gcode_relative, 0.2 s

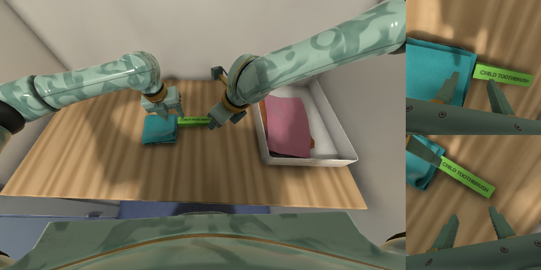R 438 -60 102, 23 20 -95, 69 -72 2, 56. L 491 95 62, 9 -20 -98, 3 -98 20, 52. Base. Camera 163 -2 485, 50 -2 -87, -3 -100 0

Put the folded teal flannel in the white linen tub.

T1 G91 G1 X7.2 Y7.0 Z-2.0 A-1.5 B0.6 C5.3 S55.8
T2 G91 G1 X-3.5 Y23.4 Z0.4 A-1.7 B-0.3 C-0.5 S51.9
